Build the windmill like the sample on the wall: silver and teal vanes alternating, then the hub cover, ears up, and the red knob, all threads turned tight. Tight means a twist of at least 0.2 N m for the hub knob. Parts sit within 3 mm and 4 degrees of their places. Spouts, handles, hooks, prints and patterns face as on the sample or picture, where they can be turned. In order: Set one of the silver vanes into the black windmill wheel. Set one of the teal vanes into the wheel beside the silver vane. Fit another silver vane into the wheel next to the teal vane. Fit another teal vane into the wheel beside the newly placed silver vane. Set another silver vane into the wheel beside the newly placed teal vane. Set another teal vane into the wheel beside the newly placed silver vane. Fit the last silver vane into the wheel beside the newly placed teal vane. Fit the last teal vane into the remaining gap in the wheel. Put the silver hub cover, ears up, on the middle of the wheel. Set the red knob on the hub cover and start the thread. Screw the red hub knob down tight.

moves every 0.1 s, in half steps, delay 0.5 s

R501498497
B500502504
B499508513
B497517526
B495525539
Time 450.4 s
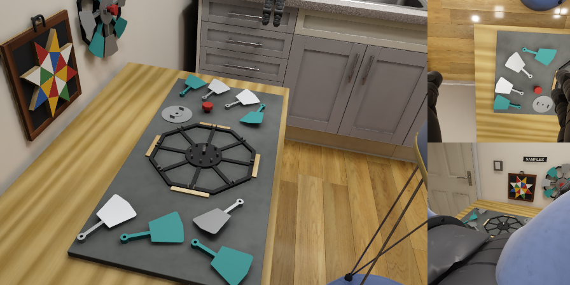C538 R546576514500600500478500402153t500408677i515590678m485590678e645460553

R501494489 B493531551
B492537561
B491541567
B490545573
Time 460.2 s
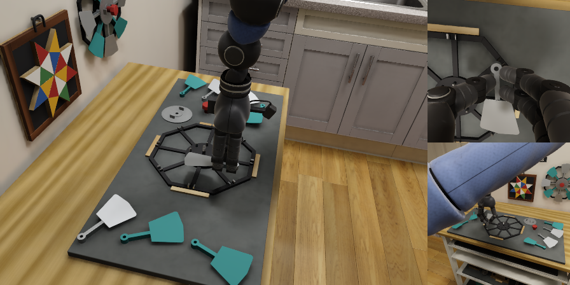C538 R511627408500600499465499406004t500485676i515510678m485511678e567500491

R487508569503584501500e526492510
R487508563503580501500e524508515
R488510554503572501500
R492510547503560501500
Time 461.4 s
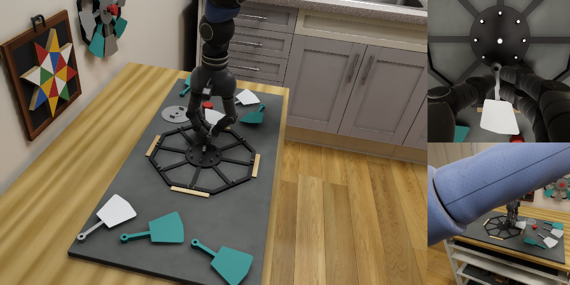C538 R503633442501600500404501529004t500485676i515510678m485511678e583508504

hold
R501496497
R501496496
R500498494
R501500496
R501502496500502500500t500514494i500489495m500489495
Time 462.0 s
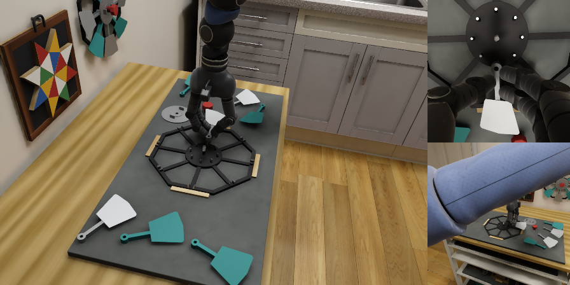C538 R503634443500600500405500530004t500485676i515510678m485511678e583508504

R501506497
R502508499
R502508499
R502508499
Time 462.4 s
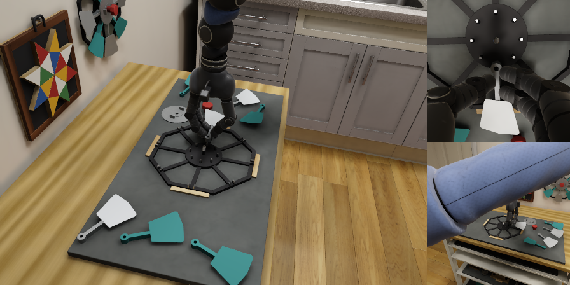C538 R502634442500600500404500530004t500485676i515510678m485511678e582508504

R502508499
R502506499
R504502499
hold
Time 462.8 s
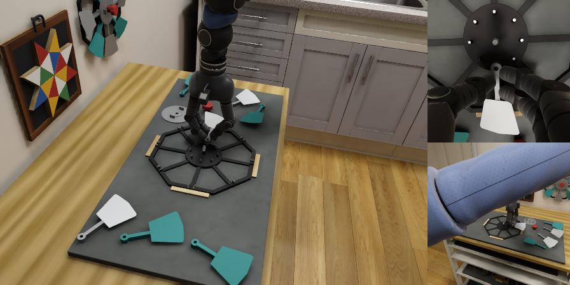C538 R502636442500600500405500531004t500484676i515510678m485511678e582510504

R502498499
hold
hold
Rt500511496i500492497m500491497
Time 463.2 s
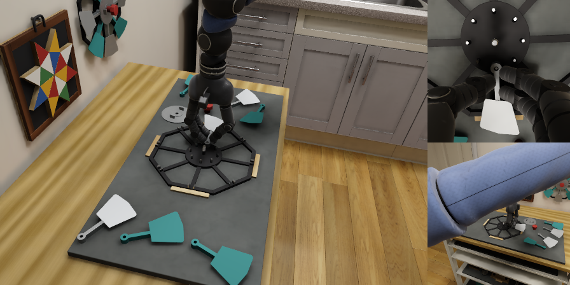C538 R502638442500600500405500530004t500485676i515510677m485511678e581511504

Rt500504499i500497499m500497499
Rt500499500i500501500m500501500
Rt500498500i500502500m500502500
Rt500497500i500503500m500503500
Rt500496500i500504500m500504500
Rt500495500i500509501m500506500
Rt500498500i500510501
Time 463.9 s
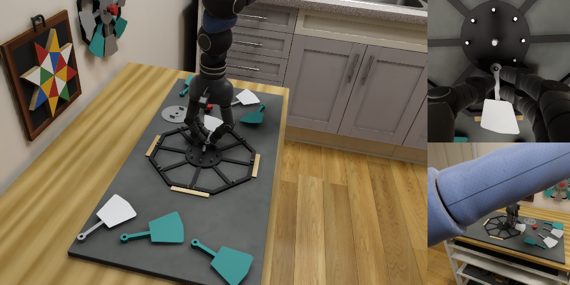C538 R502638442500600500405500530006t500483677i515511678m485512678e581511504

Ri500510501
Ri500508501
Ri500506501m500501500
R501492497
R503486497i500503501
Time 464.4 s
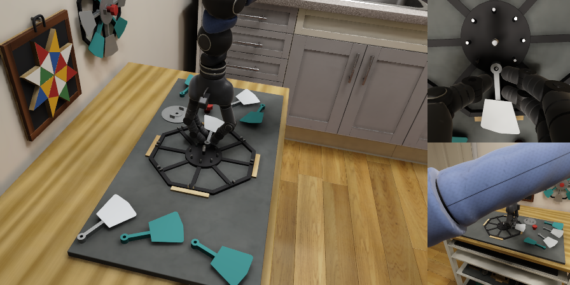C538 R502638442500600500405500530016t500478677i515515677m485517678e581512504

R504476499i500498501
R502464499i500496500e507478496
R502458499
R501460502
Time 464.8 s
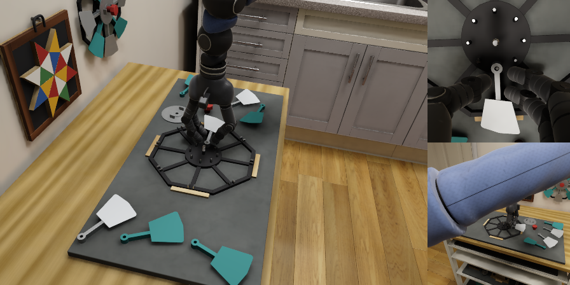C538 R502638442500600500405500530020t500478677i515522678m485519678e581511504

R498468513
R494476527500502500500i500499500
R487486550500506500500
R479494572500508500500
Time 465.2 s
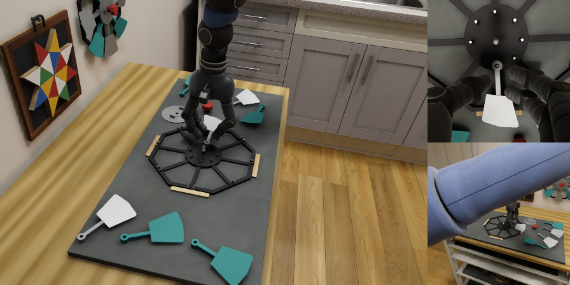C538 R502633442500600500405500531020t500478677i515522679m485520678e583507503

R476496588500510500500
R474496595500510500500e513492502
R473494599503510501500
R472494602503510501500
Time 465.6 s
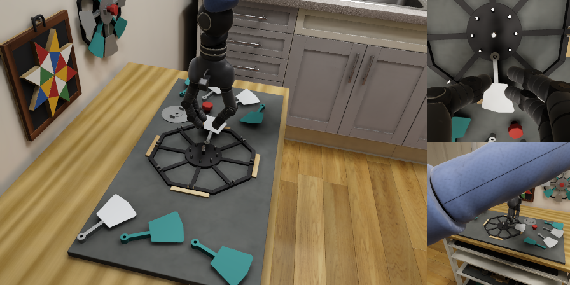C538 R501627446500600500405500531020t500478677i515520678m485520678e586504503

R471498604503510501500
R471500604503510501500
R473504599503510501500e485512499
R474504595503510501500e480514498
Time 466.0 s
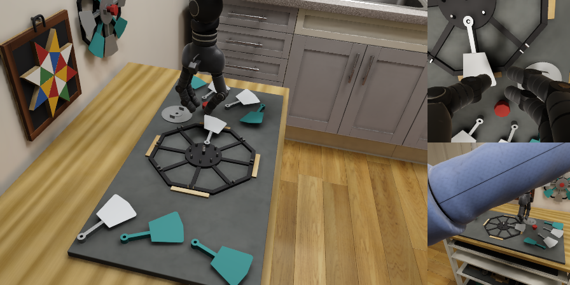C538 R495627466501600499408501538019t500478677i515520678m485520678e590502504

R479504578503508501500e481518500
R484506562503506501500e482522502
R491506538503504501500e484520501
R496504520e487516500
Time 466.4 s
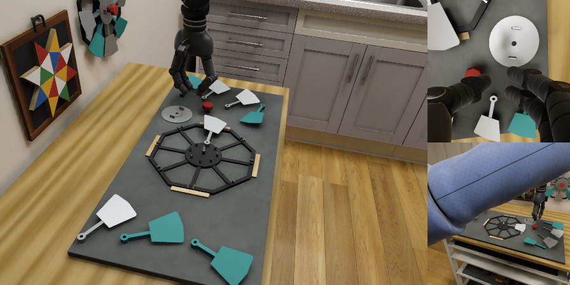C538 R488628488501600499411501545019t500478677i515520678m485520678e589503504

R500502506e492512501
hold
R502496499500502500500
hold
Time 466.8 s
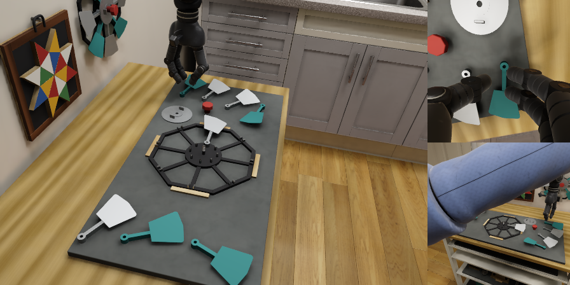C538 R483630504501600500413501550019t500478677i515520678m485520678e587505504

hold
hold
R505500496
R504502494
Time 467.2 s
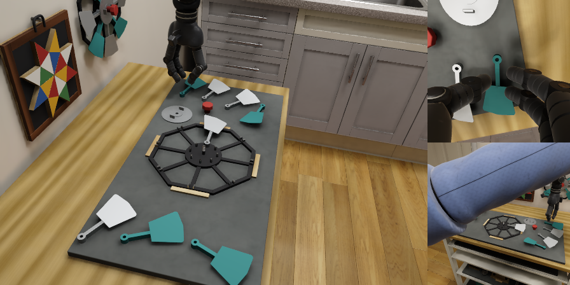C538 R483631506500600500414500551019t500478677i515520678m485520678e586505504

R503510495
R503518495
R505524496
R503524497
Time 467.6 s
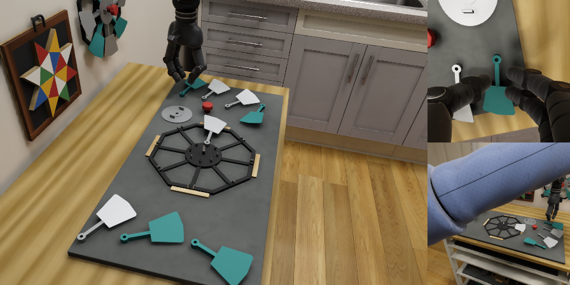C538 R483631506501600500414500551019t500478677i515520678m485520678e586506504

R501522497
R504520499
R504512499
R504506499
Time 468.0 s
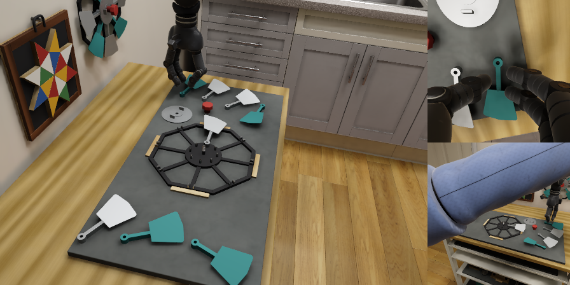C538 R483635505501600500414501551019t500478677i515520678m485520678e586508505

hold
hold
Rt500505500i500495500m500496500
Rt500506500i500494500m500495500
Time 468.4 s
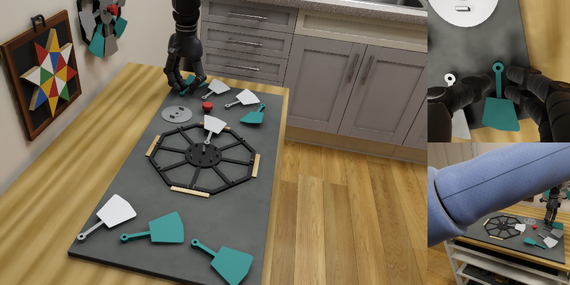C538 R483640505501600500414501551019t500478677i515520678m485520678e585511506

Rt500506500m500495500
Rt500506500i500493499m500495500
Rt500506500i500493499m500495500
Rt500501500i500494500m500499500
Rt500504498i500498499m500497499
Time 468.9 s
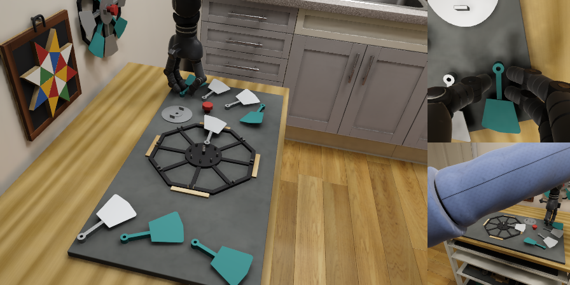C538 R483640505500600500414500551015t500481677i515519679m485518678e585511506

Rt500510495i500494497m500493497
Rt500515493i500490495m500489495
Rt500515493m500488495
Ri500490495
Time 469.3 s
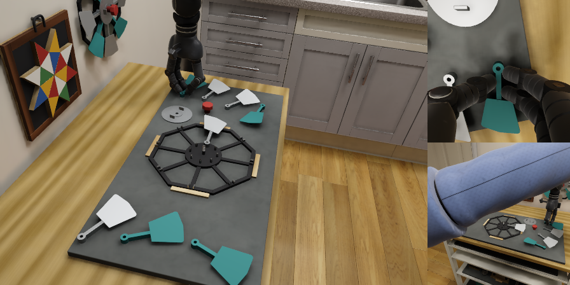C538 R483640505500600500414500551006t500486678i515514679m485514679e585511506

R502492499i500490496
R502486499
R501472497
R503462497
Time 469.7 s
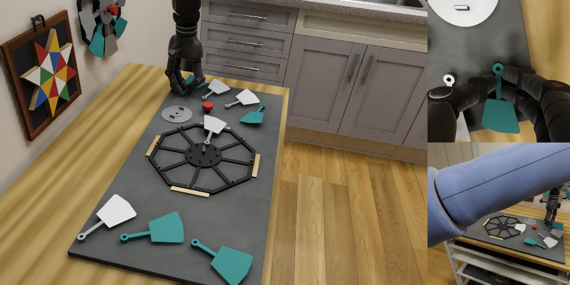C538 R483641505501600500414501551004t500487676i515512678m485513678e585511506

R503454497
R503454495500498500500e499480492
R503460484500492500500
R505470469500486500500
